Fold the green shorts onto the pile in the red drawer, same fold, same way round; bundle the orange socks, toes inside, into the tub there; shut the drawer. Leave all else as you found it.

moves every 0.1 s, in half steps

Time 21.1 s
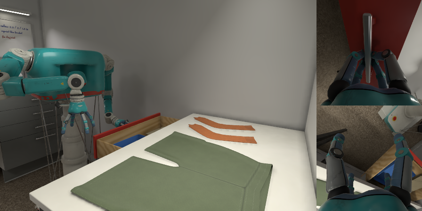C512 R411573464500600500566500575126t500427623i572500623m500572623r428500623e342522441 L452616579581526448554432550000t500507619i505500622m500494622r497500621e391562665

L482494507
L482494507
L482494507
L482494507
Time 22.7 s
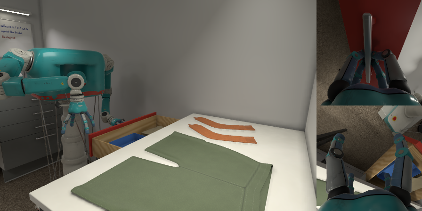C512 R411573464500600500566500575126t500427623i572500623m500572623r428500623e342522441 L444616584581526448554432550000t500507619i505500622m500494622r497500621e388558669

L482494507
L482494507
L482494507
L482494507
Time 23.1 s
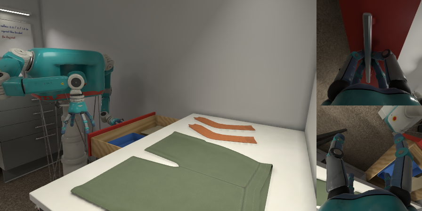C512 R411573464500600500566500575126t500427623i572500623m500572623r428500623e342522441 L442616586581526448554432550000t500507619i505500622m500494622r497500621e387557670

L484494506
hold
hold
hold
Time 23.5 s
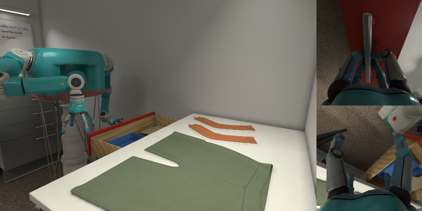C512 R411573464500600500566500575126t500427623i572500623m500572623r428500623e342522441 L441616586581526448554432550000t500507619i505500622m500494622r497500621e387557670

R517484523500490500500
R535468544500482500500
R543462553499478498500
R540464553499478498500
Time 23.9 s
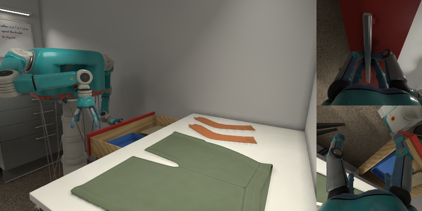C512 R419567473500600500556500583126t500427623i572500623m500572623r428500623e350520444 L441616586581526448554432549000t500507619i505500622m500494622r497500621e387557670

R539466551500478500500
R541470554500476500500
R543478556500476500500
R543486556500476500500
